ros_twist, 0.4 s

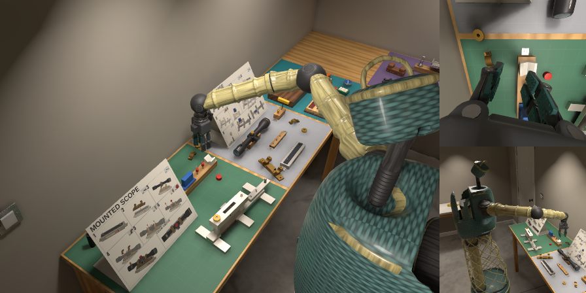R 848 -428 130, -2 0 -100, -95 31 2, 47. Base. Camera 46 705 1347, 39 -63 -66, -85 -53 1

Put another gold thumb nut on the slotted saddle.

twist: {linear: {x: 0.145, y: -0.164, z: -0.031}, angular: {x: 0.01, y: 0.01, z: 0.88}}
gripper: {position: 0.047}
cmd_vel: {linear: {x: 0.000, y: 0.000}, angular: {z: 0.000}}
